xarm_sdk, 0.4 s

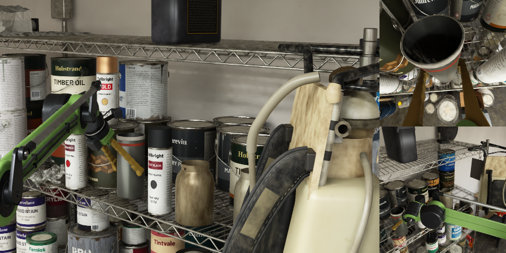R 801 410 1569, 67 4 -74, 8 -100 1, 78. Camera -363 -938 1990, 72 68 -17, 69 -72 1
arm.set_servo_cartesian([801.1, 410.3, 1568.9, 179.0, -42.3, 5.1])
arm.set_gripper_position(691)

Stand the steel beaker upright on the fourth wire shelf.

arm.set_servo_cartesian([808.1, 412.2, 1559.3, 179.4, -42.4, 4.4])
arm.set_gripper_position(612)
